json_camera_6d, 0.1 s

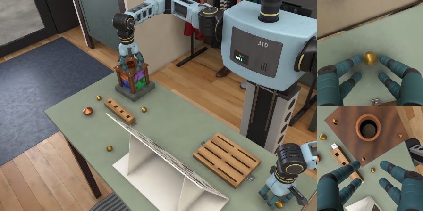R -120 -175 1248, 9 73 67, 97 -21 9, 34, tips 18 -25 132, 19 26 131, -19 25 131, -19 -25 131. L 391 310 910, 10 73 68, -92 33 -23, 32, tips 19 24 131, 19 -24 131, -19 -24 131, -19 24 131. Base. Camera 895, -10 -73 -67
{"right": {"position": [-0.120, -0.175, 1.248], "rotation": [-0.213, -0.647, 0.732, 0.973, -0.213, 0.095], "gripper": 0.034, "thumb": [0.018, -0.025, 0.132], "index": [0.019, 0.026, 0.131], "middle": [-0.019, 0.025, 0.131], "ring": [-0.019, -0.025, 0.131]}, "left": {"position": [0.391, 0.310, 0.910], "rotation": [0.391, 0.598, -0.700, -0.915, 0.332, -0.229], "gripper": 0.032, "thumb": [0.019, 0.024, 0.131], "index": [0.019, -0.024, 0.131], "middle": [-0.019, -0.024, 0.131], "ring": [-0.019, 0.024, 0.131]}, "base": [0.000, 0.000, 0.000]}

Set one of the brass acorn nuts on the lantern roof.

{"right": {"position": [-0.120, -0.175, 1.248], "rotation": [-0.213, -0.647, 0.732, 0.973, -0.213, 0.095], "gripper": 0.034, "thumb": [0.018, -0.025, 0.132], "index": [0.019, 0.025, 0.131], "middle": [-0.019, 0.025, 0.131], "ring": [-0.019, -0.025, 0.131]}, "left": {"position": [0.391, 0.312, 0.912], "rotation": [0.392, 0.598, -0.699, -0.915, 0.330, -0.231], "gripper": 0.022, "thumb": [0.019, 0.018, 0.130], "index": [0.019, -0.015, 0.129], "middle": [-0.019, -0.015, 0.129], "ring": [-0.019, 0.015, 0.129]}, "base": [0.000, 0.000, 0.000]}
